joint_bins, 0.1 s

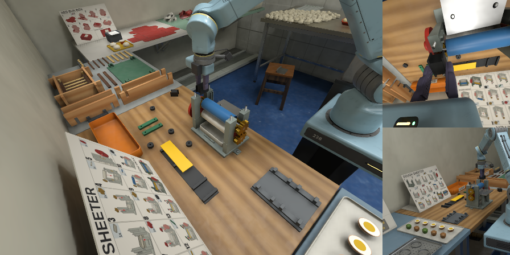R joints 42 35 -4 88 -16 68 -66, 455 -392 209, 0 0 -100, 0 100 0, 27. Torso joints 540. Base. Camera 816 19 539, -41 -59 -70, -78 62 -6

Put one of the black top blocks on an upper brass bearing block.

128 130 128 126 128 130 128 0 128 128 128 128
